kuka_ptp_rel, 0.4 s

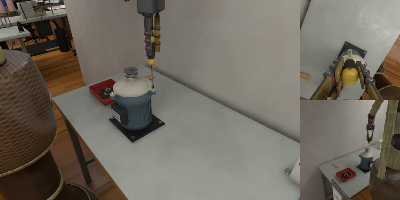R joints 15 14 31 89 0 46 33, 580 -149 365, -1 0 -100, -74 -67 1, 31. Torso joints 384. Base. Camera 278 -806 623, 33 76 -55, 90 -43 -5

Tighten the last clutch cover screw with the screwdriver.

PTP_REL {A1 -0.07, A2 -0.12, A3 0.11, A4 0.04, A5 0.03, A6 -0.34, A7 49.60}
GRIP(0.0)
